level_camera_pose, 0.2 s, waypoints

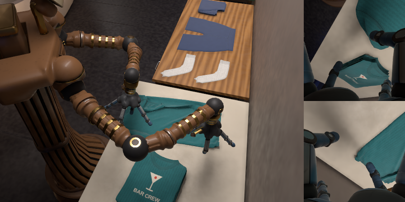R 291 1154 813, 0 100 0, 20 0 98, 100, tips 0 -59 179, 146 0 157, 0 60 179, -144 0 160. L -142 1145 978, -14 97 -20, 35 24 90, 100, tips 0 60 179, 145 0 159, 0 -60 179, -143 0 160. Base. Camera 2131, 0 72 70, 100 0 0
R573789453500600500520500598100t500500500i500500500m500500500r500500500 L464786494486597480535524590100t500500500i500500500m500500500r500500500 B500500500

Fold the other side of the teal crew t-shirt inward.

R573790454500600500520500598100i501500500r497500497 L463787493488597481523521595100i502500499r496500497
